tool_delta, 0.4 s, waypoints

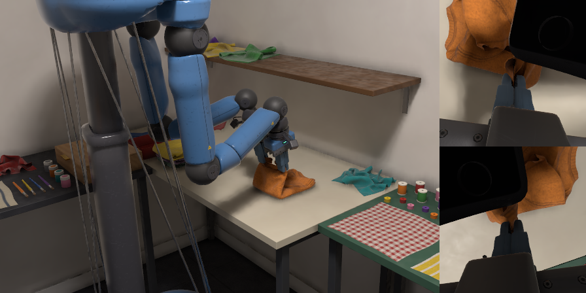R 179 651 1558, 13 97 21, 80 -23 55, 4. L 120 652 1641, 24 97 4, -78 22 -58, 5. Base. Camera 766, -2 34 94, 100 5 0

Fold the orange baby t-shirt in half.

R499549516505500501496 L499452516495500500502 B500500500
